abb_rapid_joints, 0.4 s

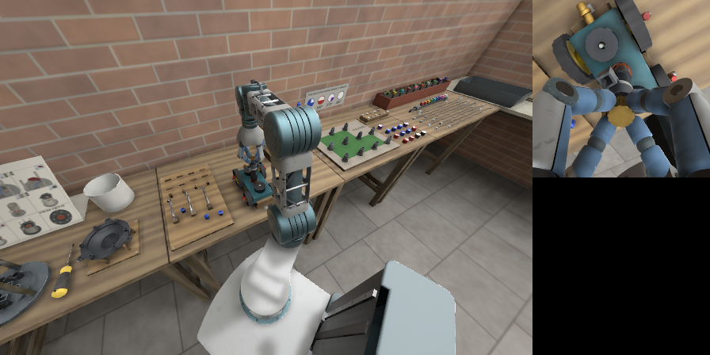R joints 80 -49 4 100 0 76 161, 377 -344 1062, 0 0 -100, -97 23 0, 22, tips 0 -21 154, 20 0 155, 0 20 154, -20 0 155. Torso joints 586. Base. Head -54 46. Camera -13 98 1558, 40 -56 -72, -81 -59 0
MoveAbsJ [80.5,-48.8,4.2,99.5,0.3,76.5,161.2], vmax, fine, tool0;
g_MoveTo 21.8;
Set_thumb [0.0,-21.0,154.4];
Set_index [20.3,0.0,154.7];
Set_middle [0.0,19.9,154.5];
Set_ring [-20.3,0.0,154.9];
Set_torso [585.7];
Set_base [0.0,0.0,0.0];
Set_head [-54.2,46.4];

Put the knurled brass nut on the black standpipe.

MoveAbsJ [80.6,-48.9,4.3,99.4,0.2,76.5,158.8], vmax, fine, tool0;
g_MoveTo 27.7;
Set_thumb [0.0,-24.0,154.4];
Set_index [23.4,0.0,154.7];
Set_middle [0.0,22.9,154.5];
Set_ring [-23.3,0.0,154.9];
Set_base [0.1,0.0,0.0];
